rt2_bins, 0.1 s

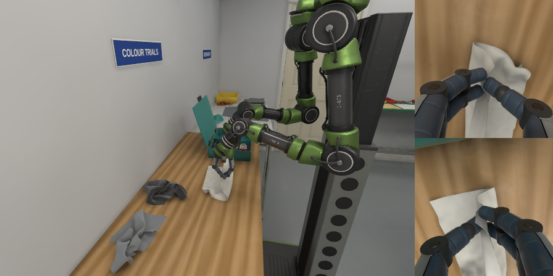R 384 -118 984, 0 0 -100, -100 6 0, 0, tips 0 -5 146, 12 2 147, -12 5 148. L 382 136 983, -1 0 -100, 100 4 -1, 0, tips 0 8 145, 12 -5 146, -12 -7 146. Base. Camera 276 944 1494, 20 -90 -38, -98 -21 0

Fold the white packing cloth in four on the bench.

0 136 128 123 128 128 128 255 128 128 128 128 128 128 128 128 128 136 128 123 128 128 128 255 128 128 128 128 128 128 128 128 128 128 128 128
